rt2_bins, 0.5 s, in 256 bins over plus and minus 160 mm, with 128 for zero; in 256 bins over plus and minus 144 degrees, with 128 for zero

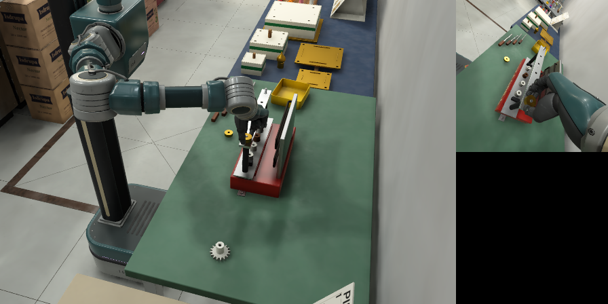R 538 -230 195, 1 -1 -100, 9 100 -1, 20, tips 17 30 124, 25 64 125, 5 66 125, -10 40 62, -21 39 56. Base. Camera 733 -1131 918, -20 74 -65, 96 27 1

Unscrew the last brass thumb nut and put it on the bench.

0 129 127 128 128 128 181 242 128 133 125 128 125 127 128 125 127 128 129 125 128 129 126 128 128 128
